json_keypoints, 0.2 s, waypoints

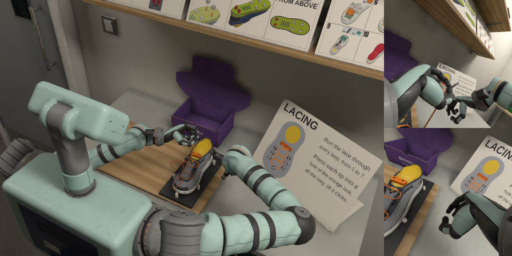R 491 -147 135, -12 38 -92, 96 -20 -21, 3, tips 15 28 90, 16 51 92, 6 37 63. L 465 -42 274, -5 -98 -19, -97 9 -21, 0, tips 14 -33 90, 16 -45 92, 5 -38 53. Base. Camera -366 -492 1150, 66 37 -65, 49 -87 0
{"right": {"points": [505.9, -192.5, 244.7, 480.2, -144.7, 137.0, 502.3, -149.5, 132.1], "thumb": [14.7, 28.4, 90.2], "index": [15.5, 51.3, 92.0], "middle": [5.6, 36.8, 62.6]}, "left": {"points": [471.5, 75.2, 297.2, 455.6, -41.6, 272.4, 475.1, -43.4, 276.5], "thumb": [14.3, -32.5, 90.3], "index": [16.1, -44.9, 91.5], "middle": [5.3, -37.9, 53.0]}, "base": [0.0, 0.0, 0.000]}

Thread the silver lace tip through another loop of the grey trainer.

{"right": {"points": [505.5, -192.0, 244.9, 480.1, -144.6, 137.0, 501.8, -149.2, 132.2], "thumb": [14.9, 28.8, 90.2], "middle": [5.6, 36.8, 62.7]}, "left": {"points": [476.1, 65.0, 331.9, 459.1, -52.5, 312.0, 478.5, -54.3, 316.2], "thumb": [14.9, -37.7, 87.3], "index": [16.7, -40.9, 89.2]}, "base": [0.2, -1.0, 0.001]}
